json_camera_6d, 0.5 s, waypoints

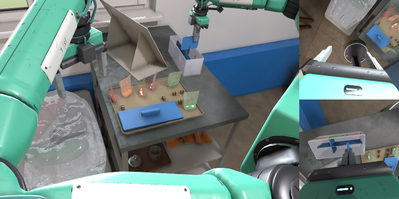R 220 -298 1152, -5 73 68, 31 66 -69, 2. L -162 -45 581, -5 73 68, 66 -48 57, 110. Base. Camera 1530, 5 -73 -68
{"right": {"position": [0.220, -0.298, 1.152], "rotation": [0.948, -0.182, 0.261, 0.315, 0.656, -0.686], "gripper": 0.002}, "left": {"position": [-0.162, -0.045, 0.581], "rotation": [-0.746, -0.478, 0.464, 0.664, -0.484, 0.570], "gripper": 0.110}, "base": [0.000, 0.000, 0.000]}

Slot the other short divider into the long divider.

{"right": {"position": [0.226, -0.307, 1.162], "rotation": [0.963, -0.148, 0.224, 0.265, 0.664, -0.700], "gripper": 0.000}, "left": {"position": [-0.162, -0.044, 0.581], "rotation": [-0.746, -0.478, 0.463, 0.664, -0.485, 0.569], "gripper": 0.110}, "base": [0.000, 0.000, 0.000]}
